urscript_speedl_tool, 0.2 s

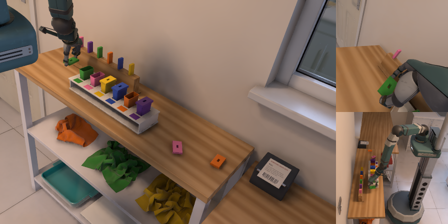R -312 646 1200, -15 99 5, 31 0 95, 36, tips 15 11 124, 15 81 126, 7 44 66. Camera 737, 9 58 81, 99 -15 0

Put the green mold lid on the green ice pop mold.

speedl(in_tool([-0.162, -0.069, -0.115, -0.05, 0.02, 0.29]), a=5)
rq_move(198)
set_thumb([0.000, 0.000, 0.000])
set_index([0.000, 0.000, 0.000])
set_middle([0.000, 0.000, -0.008])
